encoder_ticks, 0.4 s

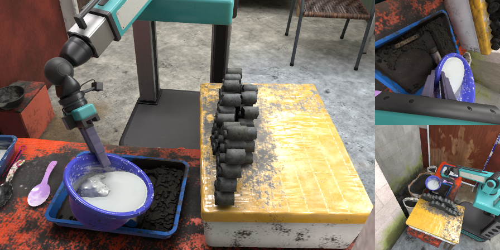R joints 22 71 62 33 -66 5, 645 -95 170, 31 41 -86, 55 66 52, 17. Torso joints 520. Camera 1301 236 864, -77 -11 -63, -14 99 0
2298,2855,62,2426,1300,2104,17,520

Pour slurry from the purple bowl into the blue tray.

2304,2853,57,2451,1307,2083,0,521
